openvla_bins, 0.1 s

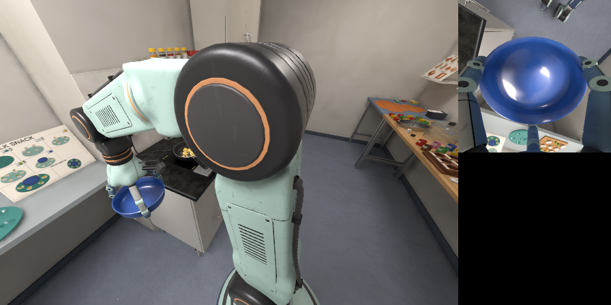R -275 137 473, -1 81 58, -42 52 -74, 133, tips 0 -80 146, 64 32 147, -64 32 147. Base. Head -65 36. Camera 669, 0 -81 -58

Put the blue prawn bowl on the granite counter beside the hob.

128 128 128 128 128 128 212 128 128 128 129 128 128 127 129 128 128 124 128 128 128
